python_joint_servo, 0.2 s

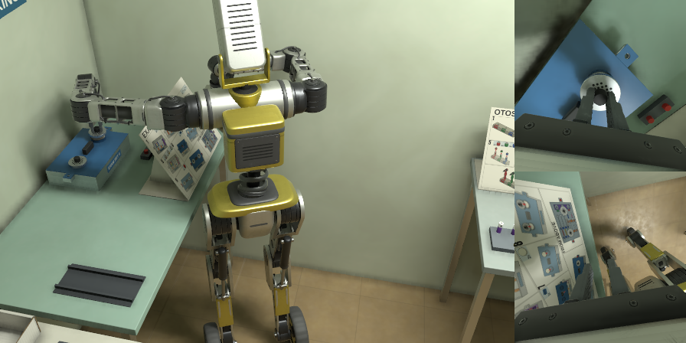R joints 86 8 -83 111 -92 97 -53, 301 40 1021, 0 0 -100, -40 -92 0, 26. L joints 85 69 -97 70 -88 74 5, 475 506 938, 8 0 -100, 7 -100 0, 20. Torso joints 461. Base. Camera -1438 293 2105, 78 -17 -61, -23 -97 -1
right.servo_j([1.498, 0.136, -1.455, 1.944, -1.599, 1.694, -0.926])
right.gripper.move(0.026)
left.servo_j([1.489, 1.199, -1.692, 1.228, -1.539, 1.299, 0.096])
left.gripper.move(0.020)
torso.move(0.461)
base.move(0.000, 0.000, 0.000)

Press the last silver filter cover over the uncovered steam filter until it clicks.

left.servo_j([1.461, 1.194, -1.694, 1.216, -1.533, 1.265, 0.088])
left.gripper.move(0.000)
